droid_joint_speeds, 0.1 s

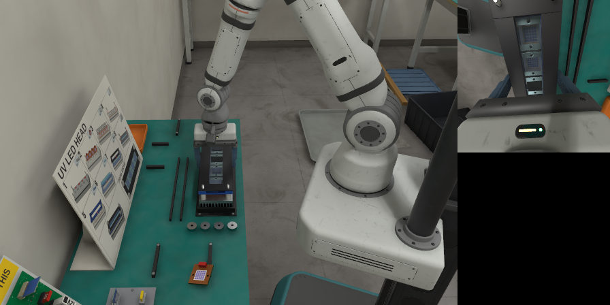R joints 1 30 132 -1 19 68, 445 -5 875, 0 0 -100, 93 37 -1, 90. Torso joints 541. Base. Camera 86 811 1600, 29 -74 -61, -93 -36 -1

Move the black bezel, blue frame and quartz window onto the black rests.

[0.00, -0.28, 0.00, 0.01, 0.28, -0.01, 0.27, 0.000, 0.000, 0.000, 0.00]
